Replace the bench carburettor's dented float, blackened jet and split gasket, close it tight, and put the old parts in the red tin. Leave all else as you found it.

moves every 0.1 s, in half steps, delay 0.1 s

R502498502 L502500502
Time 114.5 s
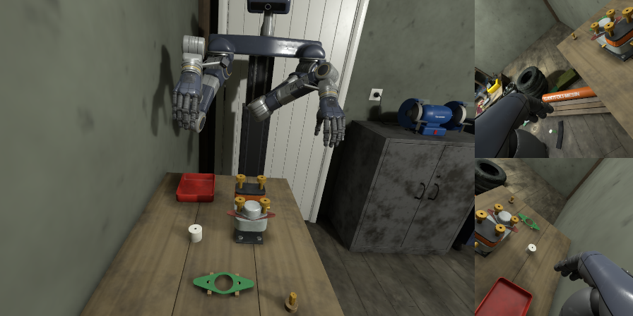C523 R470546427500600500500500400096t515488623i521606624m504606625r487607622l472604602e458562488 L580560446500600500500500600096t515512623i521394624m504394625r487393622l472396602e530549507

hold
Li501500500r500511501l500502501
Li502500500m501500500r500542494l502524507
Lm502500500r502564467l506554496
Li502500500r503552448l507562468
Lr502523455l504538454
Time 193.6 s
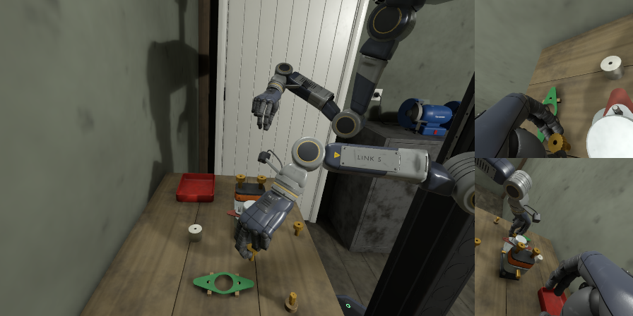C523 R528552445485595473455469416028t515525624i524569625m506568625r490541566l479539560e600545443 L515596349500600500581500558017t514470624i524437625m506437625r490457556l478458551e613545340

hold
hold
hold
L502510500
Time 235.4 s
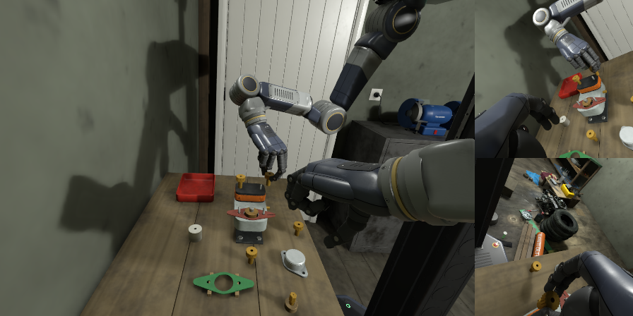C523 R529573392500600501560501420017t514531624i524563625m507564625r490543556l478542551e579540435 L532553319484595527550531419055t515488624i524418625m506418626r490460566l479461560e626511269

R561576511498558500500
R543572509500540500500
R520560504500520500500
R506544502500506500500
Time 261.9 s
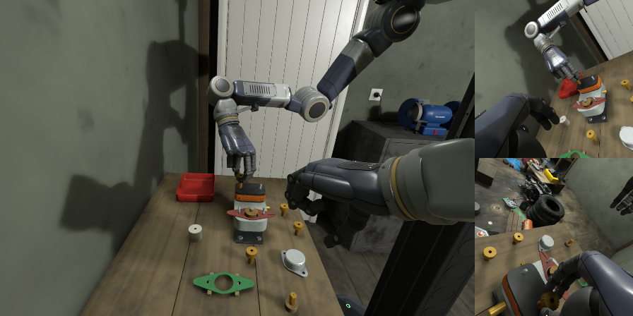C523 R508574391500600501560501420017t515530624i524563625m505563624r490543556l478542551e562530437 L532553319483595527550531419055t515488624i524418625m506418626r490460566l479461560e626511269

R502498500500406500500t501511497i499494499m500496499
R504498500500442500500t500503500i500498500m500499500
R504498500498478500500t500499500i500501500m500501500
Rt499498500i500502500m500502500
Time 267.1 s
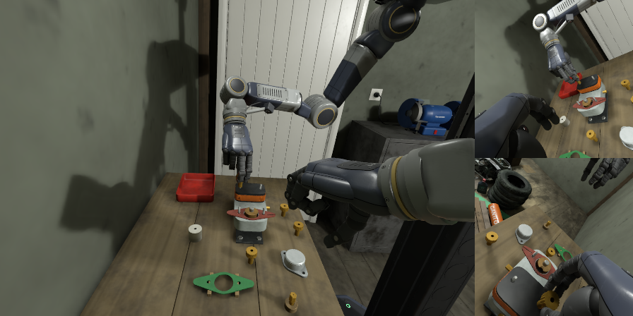C523 R508574392500600501527501404017t515531624i524563625m506564625r490542556l478541551e571536440 L532553319483595527550531419055t515488624i524418625m506418626r490460566l479461560e626510269

R502498500500390500500
R502498500498400500500
R502498500498422500500
R504498502500450500500
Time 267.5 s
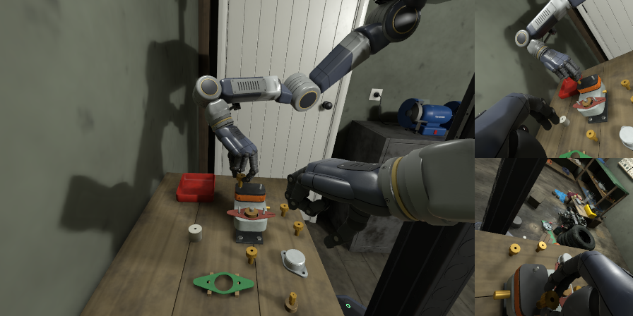C523 R508574391500600500587500450017t515531624i524563625m506564625r490543556l478541551e552521434 L532553319483595527550531419055t515488624i524418625m506418626r490460566l479461560e626510269

R504498502500478500500t501514496i499493498m500495498
Rt501512497i499494499m500496499
R504500504500500500500
Ri499494498
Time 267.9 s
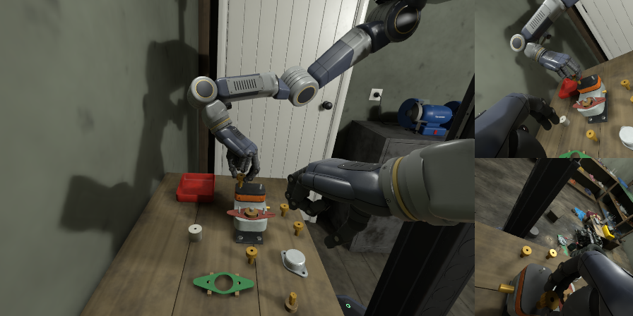C523 R508573391500600500593500464018t515531624i524564626m507564625r490543556l478541551e548517431 L532553319483595527550531419055t515488624i524418625m506418626r490460566l479461560e626510269

R502490502
R502472502
R502462506500506500500
R503468514500514500500
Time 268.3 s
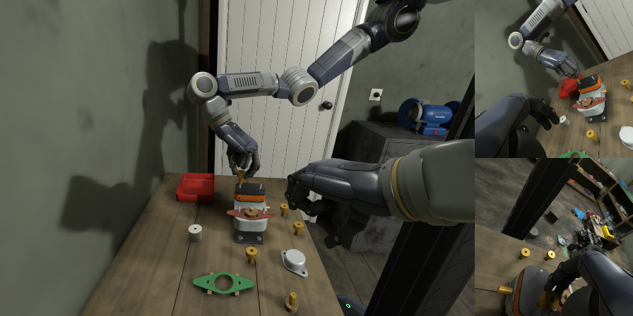C523 R508570391500600500593500464018t515531624i525564625m507565625r490543556l478541551e548516431 L532553319483595527550531419055t515488624i524418625m506418626r490460566l479461560e626510269

R500486530500530500500
R498510546498552500500i498493498m499494497
R495528563498572500500t501514496i498492498m499493497
R494536575500584500500t502516495i498491497
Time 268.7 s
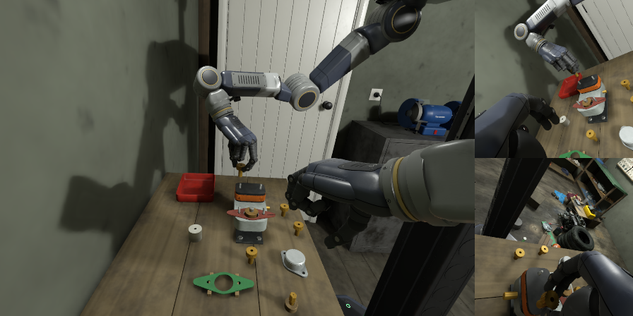C523 R507569398500600500578500438017t515531624i524564625m506564625r490543556l478541551e552521437 L532553319483595527550531419055t515488624i524418625m506418626r490460566l479461560e626510269

R496544577500588500500m500493497
R498554570500582500500e573548534
R498564554500564500500t502517495
R499576532500536502500
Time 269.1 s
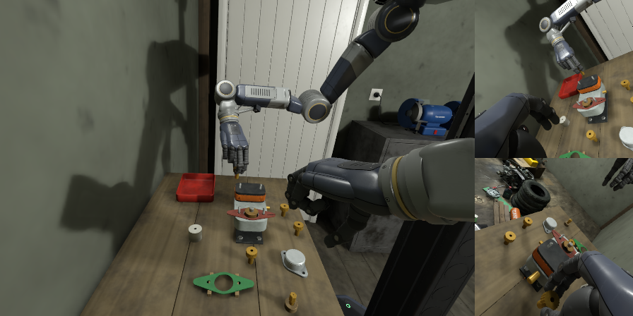C523 R506580414500600500527500404017t515531624i524563625m506564624r490543556l478541551e568533447 L532553319483595527550531419055t515488624i524418625m506418626r490460566l479461560e626511269

R499576514502514502500
R500560504502504500500
R502536500
R502512500
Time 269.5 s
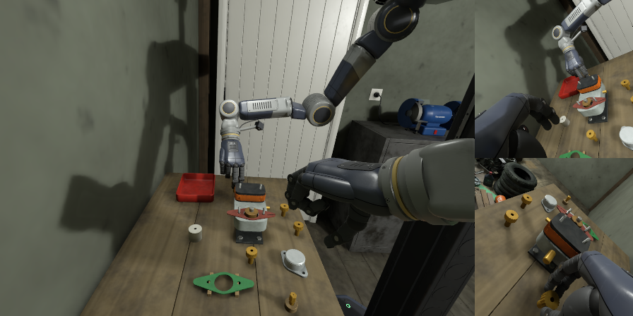C523 R505595417501600500515500401017t515531624i524564625m506564624r490543556l478541551e572536447 L532553319483595527550531419055t515488624i524418625m506418626r490460566l479461560e626511269

Rt501514496i499492498m500495498
Rt500511497i499493499m500496499
hold
Ri498493498
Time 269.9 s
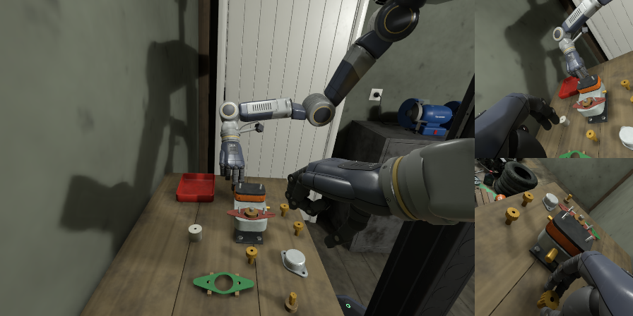C523 R505596417500600500516500401017t515531624i524564626m506564625r490543556l478541551e572536447 L532553319483595527550531419055t515488624i524418625m506418626r490460566l479461560e626511269

Rm500495498
R500500500
hold
hold
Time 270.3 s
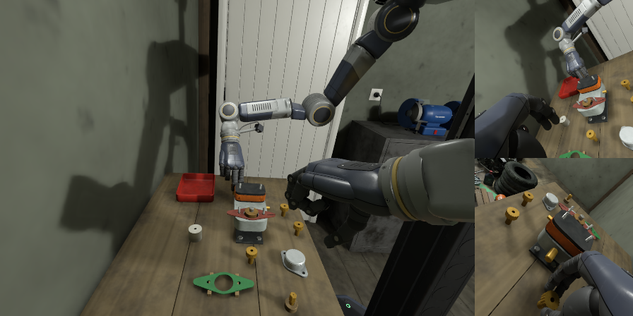C523 R505596417500600500516500401018t514531624i523564626m506564625r490543556l478541551e572536447 L532553319483595527550531419055t515488624i524418625m506418626r490460566l479461560e626511269

R502508500
R502518502t501509498i499495499m500496499
R502514502t500503499i500498499m500499499
Rt500499500i500501500m500501500
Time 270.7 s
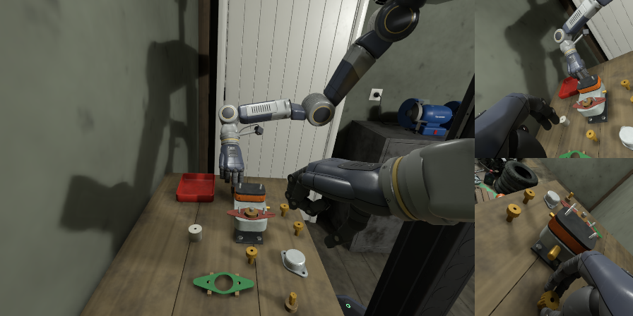C523 R505598417500600500516500401018t514531625i523564626m506564625r490543556l478541551e572536447 L532553319483595527550531419055t515488624i524418625m506418626r490460566l479461560e626511269

Rt500498500i500502500m500502500
Rt500497500i500503500m500503500
Rt500496500i500504500m500504500
Rm500503500
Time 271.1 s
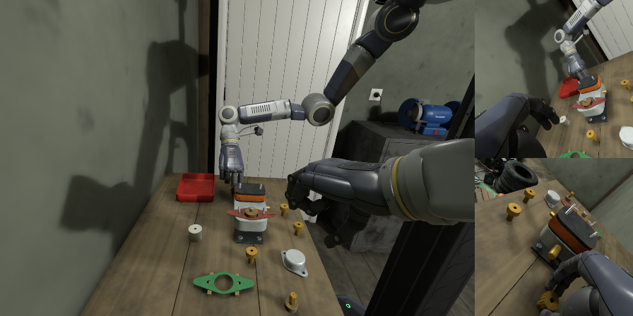C523 R505598416500600500516500401024t514528625i524567626m506567625r490543556l478541551e572536447 L532553319483595527550531419055t515488624i524418625m506418626r490460566l479461560e626511269

Rt500497500m500501500r500498502l500499501
Rt501499500r500499504l501497503
Rr500498507l500498505
hold
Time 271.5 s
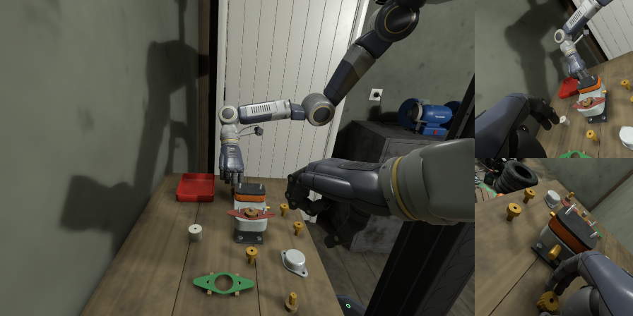C523 R505598416500600500516500401029t514525625i524569626m506569625r490542559l479539553e572536447 L532553319483595527550531419055t515488624i524418625m506418626r490460566l479461560e626511269

Rr500500504l500500502
Rr500500502l501500502
R502496502r500500502
R502478502
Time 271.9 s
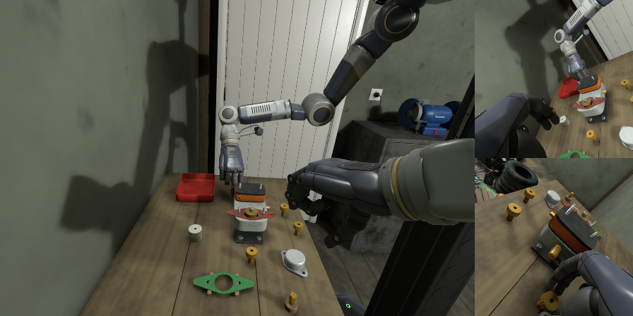C523 R505598416500600500516500401029t515525625i524569626m506569625r490541564l479539557e572536447 L532553319483595527550531419055t515488624i524418625m506418626r490460566l479461560e626511269

R502456500t500496500i500503500m500504501r500500502l500500502
R502430500t500488500i500512500m500512501r500499501
R504414498t500481500i500519500m500519500r500499501
R509414483498504500500l500500501
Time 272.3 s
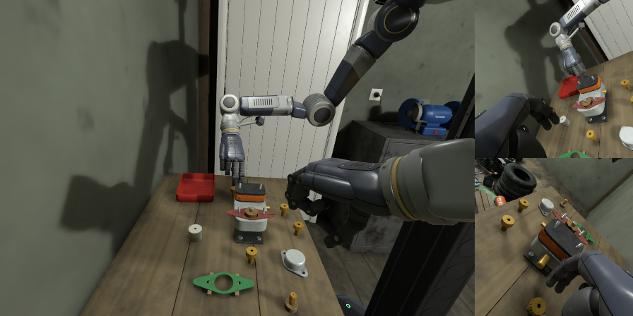C523 R505587416500600500516500401043t515518625i524576626m506576626r490540566l479539559e573536447 L532553319483595527550531419055t515488624i524418625m506418626r490460566l479461560e626511269

R517424464498508500500
R529448437500510500500
R535468417500514500500
R535482415500516498500
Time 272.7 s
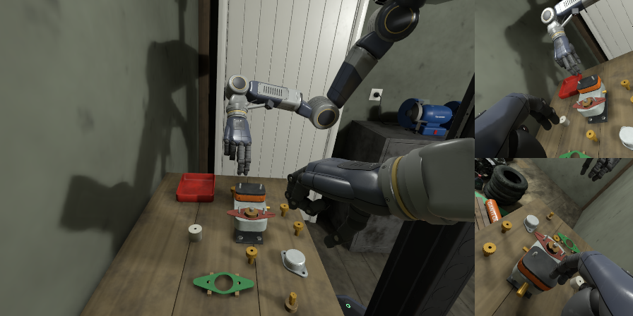C523 R509573406499600500509500400068t515505625i524588626m506588625r490540566l479539560e575538445 L532553319483595527550531419055t515488624i524418625m506418626r490460566l479461560e626511269

R530490425500514500500
R522508450498508500500
R514522473498504500500
R507528489
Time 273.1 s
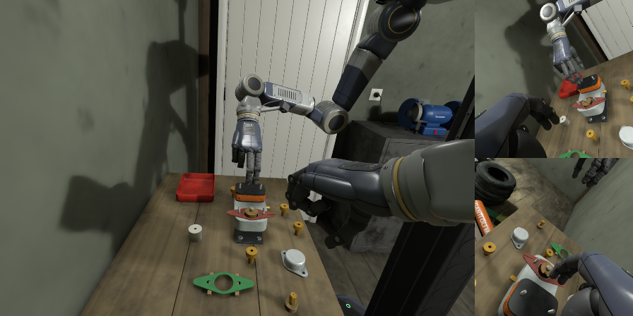C523 R515573392500600500501500400068t515505625i524588626m506588625r490540566l479539560e581540441 L532553319483595527550531419055t515488624i524418625m506418626r490460566l479461560e626511269

R502528500
R500518504
hold
hold
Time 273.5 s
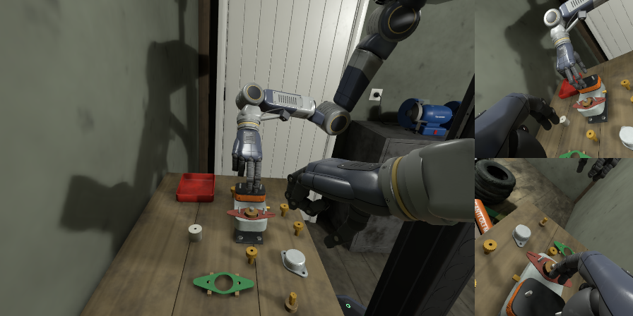C523 R515578391500600500500500400068t515505625i524588626m506588625r490540566l479539560e582541440 L532553319483595527550531419055t515488624i524418625m506418626r490460566l479461560e626511269

R502498502
R502500502
R502512502
R502526502
R502530502
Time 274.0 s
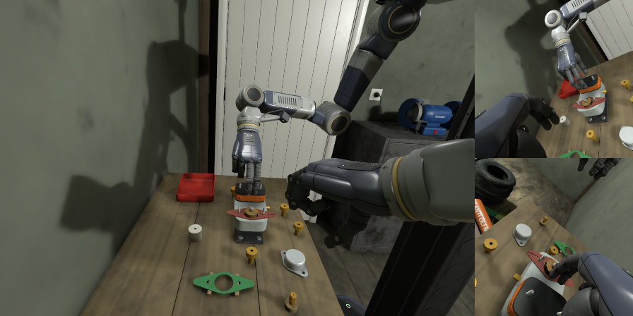C523 R515579391500600500500500400068t515505625i524588626m506588625r490540566l479539560e583541440 L532553319483595527550531419055t515488624i524418625m506418626r490460566l479461560e626511269

R502526502
R502516502
hold
hold
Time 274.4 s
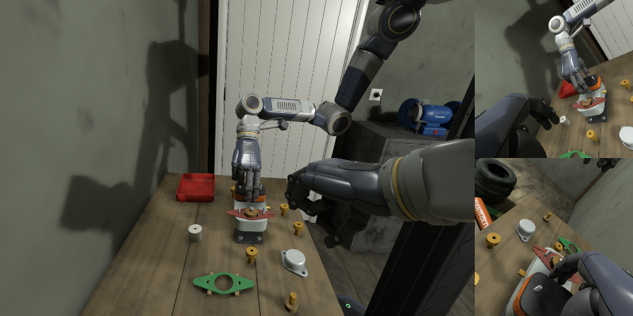C523 R515584391500600500500500400068t515505625i524588626m506588625r490540566l479539560e584542440 L532553319483595527550531419055t515488624i524418625m506418626r490460566l479461560e626511269

R502498502500502500500t500503500i500497500m500496500
Rt500511500i500489500m500489500
hold
Rt500503500i500500499m500499500
Rt501505500i500502500m500500499r500501498l500500498
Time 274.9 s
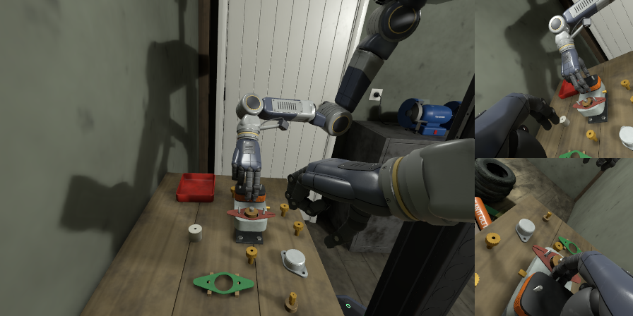C523 R515584391500600500500500400054t515511625i524581626m506581625r490540566l479539560e584542440 L532553319483595527550531419055t515488624i524418625m506418626r490460566l479461560e626511269

Rt501510499i499499500m500498499r500500497l501500497
R502498502t501511499m500496499
Rt501513498i500494499m500493499r500500497l501501497
Rt501513498i500493499m500492499r500500497
